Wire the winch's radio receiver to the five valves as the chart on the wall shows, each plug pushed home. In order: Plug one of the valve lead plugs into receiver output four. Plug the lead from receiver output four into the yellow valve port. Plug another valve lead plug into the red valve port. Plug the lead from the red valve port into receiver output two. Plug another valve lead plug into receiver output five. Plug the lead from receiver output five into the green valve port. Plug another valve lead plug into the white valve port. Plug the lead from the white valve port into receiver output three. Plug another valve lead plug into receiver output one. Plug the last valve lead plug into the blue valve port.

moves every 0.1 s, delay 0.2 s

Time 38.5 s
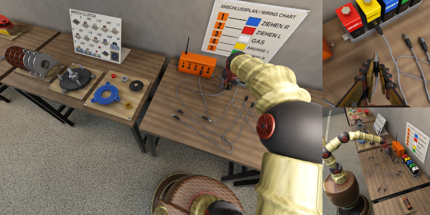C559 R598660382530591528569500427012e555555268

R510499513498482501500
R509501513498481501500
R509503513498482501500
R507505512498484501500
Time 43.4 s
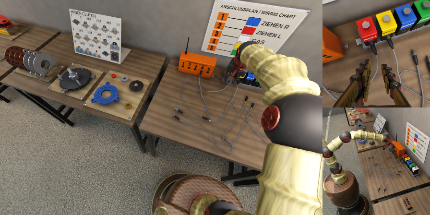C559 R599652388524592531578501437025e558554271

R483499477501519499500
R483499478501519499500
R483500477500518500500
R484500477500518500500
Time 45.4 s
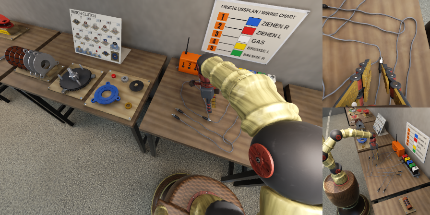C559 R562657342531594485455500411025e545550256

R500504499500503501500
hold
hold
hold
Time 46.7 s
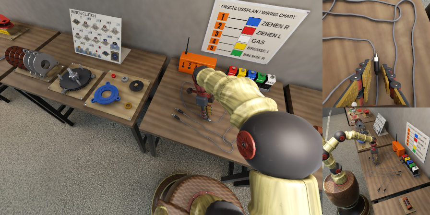C559 R561674340529594480446499416025e544555263

R500505499
hold
hold
R500501499500500500475
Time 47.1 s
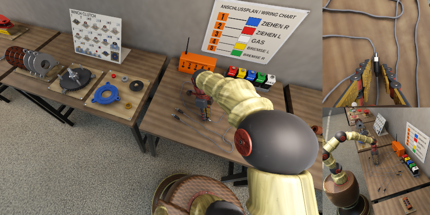C559 R561677341529594481446499416024e544556264

hold
hold
hold
hold
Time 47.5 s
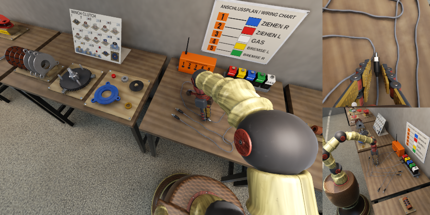C559 R561677341529594481446500416023e544556264

R500501497
hold
hold
hold
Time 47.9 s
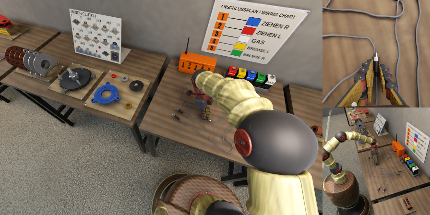C559 R561677341529594481446500416013e544556264

hold
hold
hold
R500496497
R500490497499499501500
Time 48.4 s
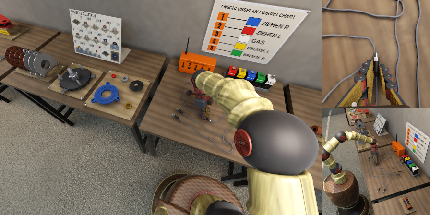C559 R561677341529594481446500416013e544556264

R500479499500495500500
R500472500500491500500
R499469504500487500500
R498470509500484500500
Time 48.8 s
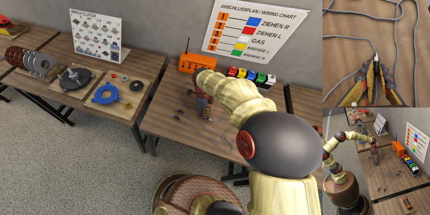C559 R561673340529594482449499414013e544555262

R496474516500482500500
R494480522500481500500
R493486526500481500500
R492491528501481499500
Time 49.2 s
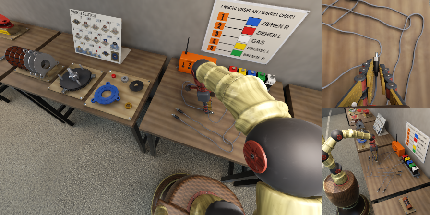C559 R559661345532594489470499405013e543550258

R492494529501481499500
R492497528501481498500
R492497529501481498500
R491497529501481497500
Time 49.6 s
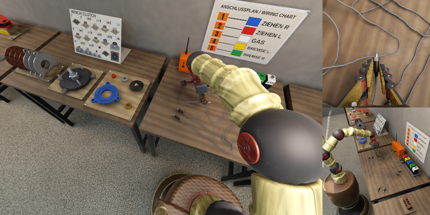C559 R556658357535594498498499400013e542551262

R491498529502481497500
R491499528502481498500
R492497529502481498500
R492497529501481498500
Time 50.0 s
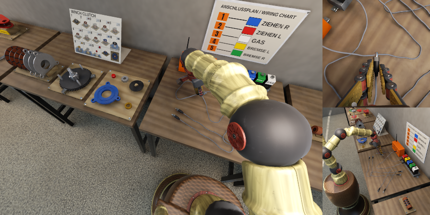C559 R552658370538592509527499404013e540553267

R491498529501481499500
R491499528501481500500
R492497529501481500500
R492497529501481501500
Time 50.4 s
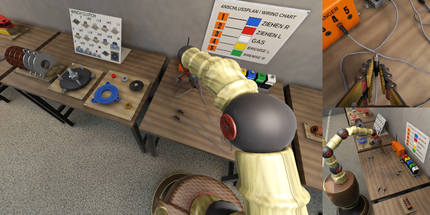C559 R548657384536591521553499415013e538554272

R491499528500481502500
R491498528499481502500
R492500528498481502500
R493501529498481502500
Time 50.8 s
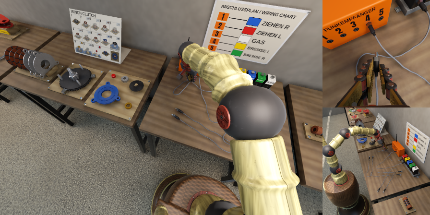C559 R544658397527592530575499434013e539556278

R495505528498482502500
R496508526498483502500
R499512522499488501500
R502513517500493500500
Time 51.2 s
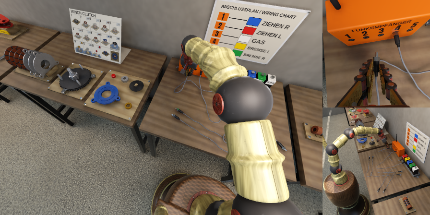C559 R541659410515594532590499457013e540560288

R502510510500497500500
R502505504
R502501500
hold
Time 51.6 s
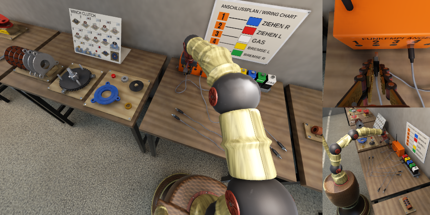C559 R541665418511594531595500469013e541566295

hold
hold
R501498502499499501500
R502498505498498501500
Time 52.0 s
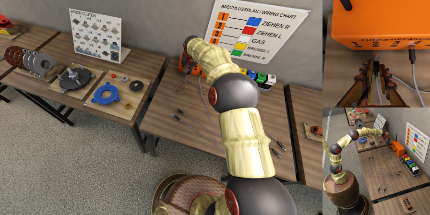C559 R541666418511594532595500469013e541566296

R504498506498499501500
R503497506
R503497505
R503497505
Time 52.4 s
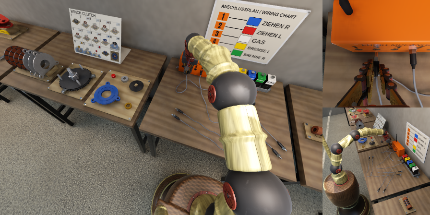C559 R542666421509595529596500471013e541568298

R503497505
R502497506501500500500
R503497507503500499500
R503496507
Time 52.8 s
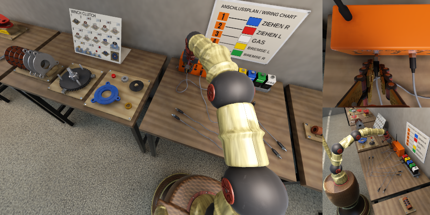C559 R543666423509595529596500471013e542570301

R503495509504500499500
R504495510
R503495507
hold
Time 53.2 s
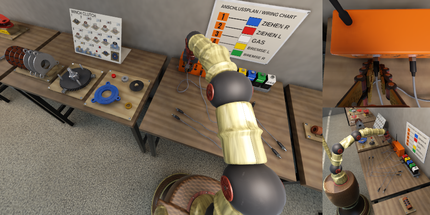C559 R544666425510595530595500470013e542571303

hold
R501496503502500500500
R500498499501500500512
R500498498
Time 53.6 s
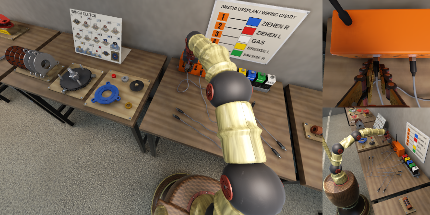C559 R544666426510595530595500470013e542571304

Re499517499
R500498498500499500500
hold
hold
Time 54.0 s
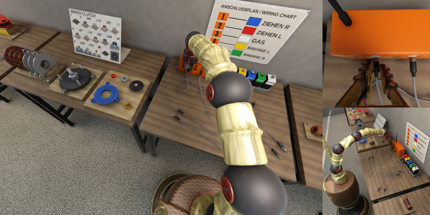C559 R543666425510595530595500470019e542571302

R500496498
R500493497
R500488495
R500479491501501500500
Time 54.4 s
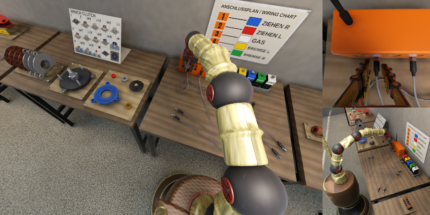C559 R543666424509595530596500471025e542571301

R503472486
R512472481502501499500
R523478479503501499500
R535486477504501499500
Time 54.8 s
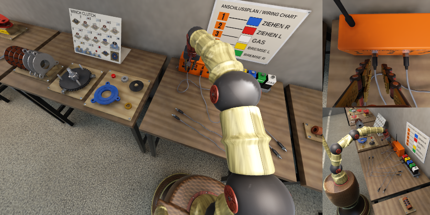C559 R544657420510595531595500470025e542566297

R544492475504501499500
R548498474503501499500
R548500475503501499500
R548500475502502499500
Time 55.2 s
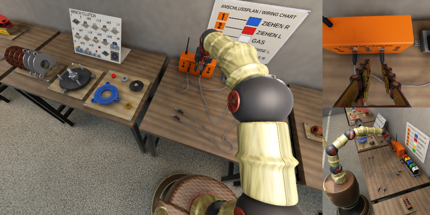C559 R560652411512592537595500469025e547558285

R549500475502502499500
R549500475502501499500
R549500475501501499500
R549500475500502499500
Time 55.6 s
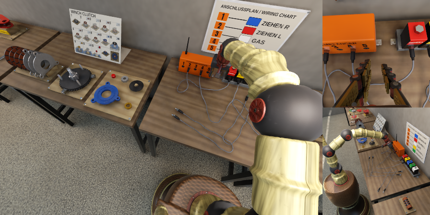C559 R581653400513591540594501467025e554553276

R549501475
R549500475499502500500
R548499475499502500500
R548500475498502500500
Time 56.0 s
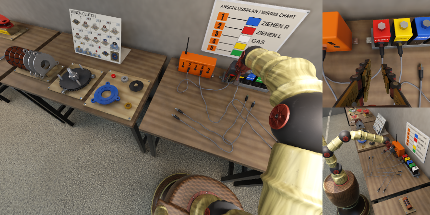C559 R602654390514590540594501465025e560551269

R548501475
R544503477497501500500
R537504480497502501500
R528507485497502501500
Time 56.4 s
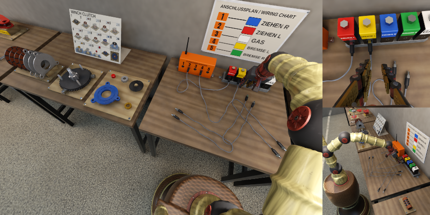C559 R622655380514591538593501463025e566551266

R520509489497501501500
R510509494497501500500
R503507498
R499503499
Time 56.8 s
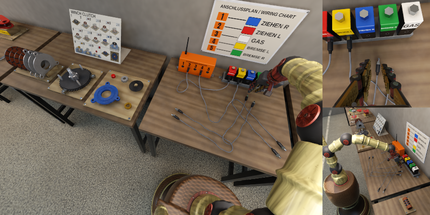C559 R633659374513593534592501462025e572552268

hold
hold
hold
R500499499
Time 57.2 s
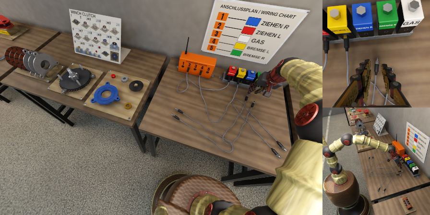C559 R633660374513594533592500461025e573553269

hold
hold
R499499500
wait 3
R500501498500502500500
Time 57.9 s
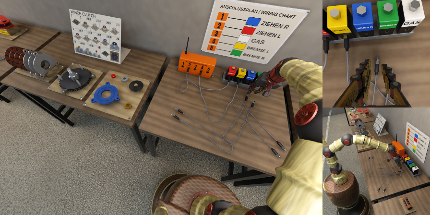C559 R633661374513594533592500461025e573553269

R499507498500504500500
R498515498500507500500
R498522498500508500500
R499525497500506500500
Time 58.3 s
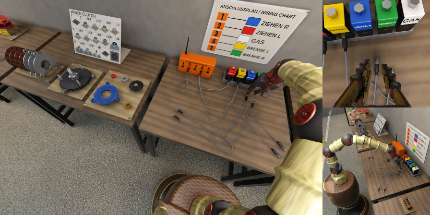C559 R633663374515594532590500457025e573554269

R499525497500504500500
R499519498
R499513498
R500508498
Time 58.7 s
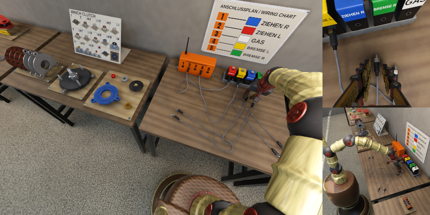C559 R632674373517594530586500450025e573557272

R500505499
hold
hold
hold
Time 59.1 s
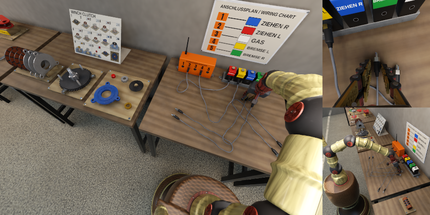C559 R632678373517594530587500450025e574559274

R500501499500500500475
hold
R501502499
hold
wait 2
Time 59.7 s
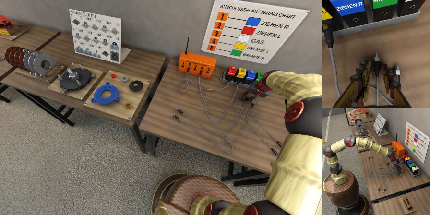C559 R632678373517594530587501450024e575559274

R501501498
hold
hold
hold
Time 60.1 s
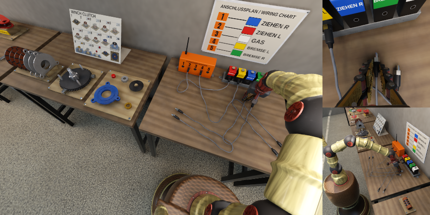C559 R632678373517594530586501450013e575559274

hold
hold
R501496498
R501489498
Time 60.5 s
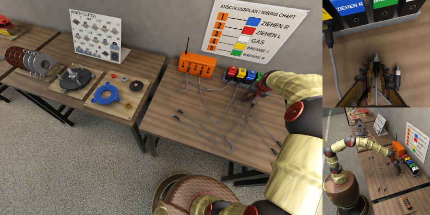C559 R632678373517594530586501450013e575559274

R500477499502499499500
R497467499503498499500
R491463502503498498500
R483465507503497498500
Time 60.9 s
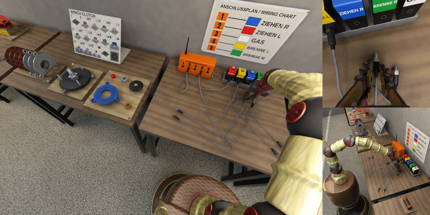C559 R632674373517593531587500450013e573557271

R473473513504496498500
R463481517504496498500
R456490519503496499500
R452495521502496500500
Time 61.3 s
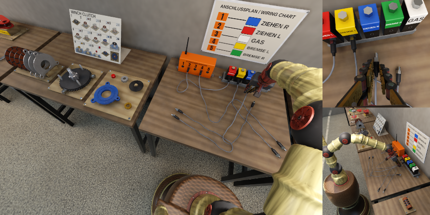C559 R625660377519591537589500454013e568551266

R451498522501496500500
R451498522500496500500
R452498521499496501500
R452499521498496502500
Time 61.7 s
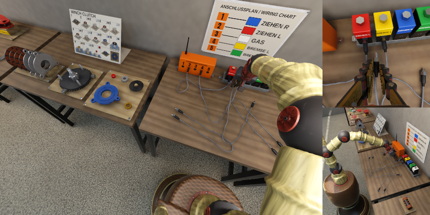C559 R605657386519590540591500459013e561550268

R453499521498496502500
R454501521497496502500e489512522
R461504521496496503500
R471509521496497503500
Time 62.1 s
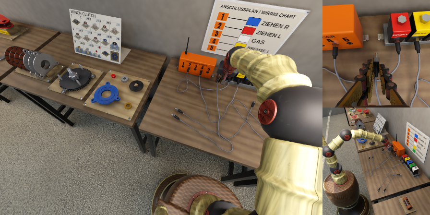C559 R584658396515591538593499464013e555551274

R485512519498498502500
R495515514499498501500
R500511508
R502506504
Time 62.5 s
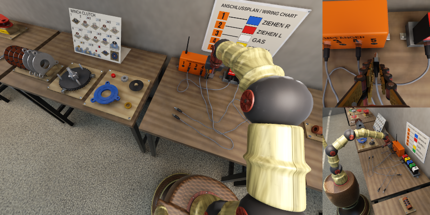C559 R572661405511594533595500468013e553556284

R502501501
hold
hold
hold
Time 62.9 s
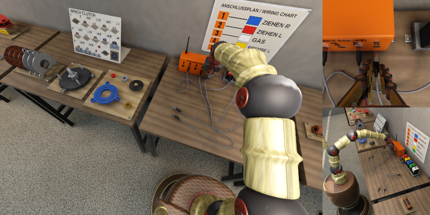C559 R571665408510594533595500470013e553559287

hold
hold
R501497499
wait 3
R502498502
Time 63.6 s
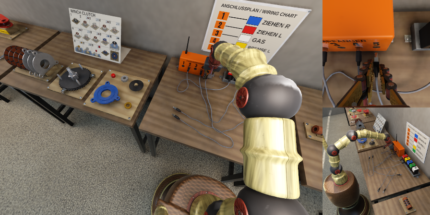C559 R572665408510594533595500470013e553559287

R503498504
R503498506
R503498506
R502498505
R502498504
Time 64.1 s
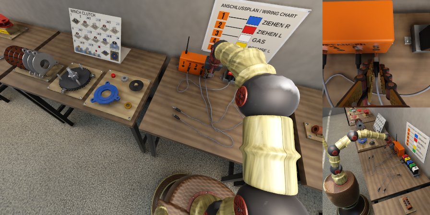C559 R572665410510594533595500470013e553560289

R503497505
R503497506501500500500
R503497507502500499500
R503496508503500499500
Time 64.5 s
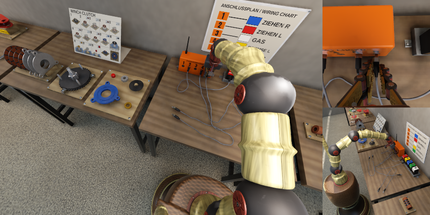C559 R573665412510594533595500470013e554561292

R504495509504500499500
R504495511
R503495507
hold
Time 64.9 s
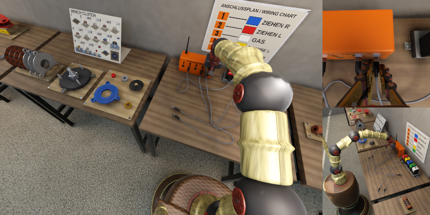C559 R574665415511593534595500469013e554562293

R503495507504499499500
hold
hold
R501496503502500500500
